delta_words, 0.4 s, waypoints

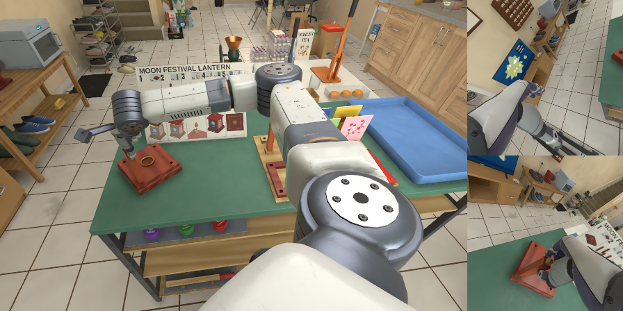R -307 460 485, -2 100 1, -67 -3 74, 6, tips 16 32 124, 17 62 125, 6 45 63, -10 43 56, -22 42 51. L -472 347 193, 0 100 0, 81 0 -58, 96, tips 15 12 123, 21 -106 124, 4 -106 125, -13 -107 122, -28 -104 102. Base. Head -54 44. Camera 621, 0 69 72, 100 0 0

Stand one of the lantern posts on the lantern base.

R down 1 tipaway 0 open 6t500495500i500505500m500500500r500500500l501499501 L right 0 B500500500
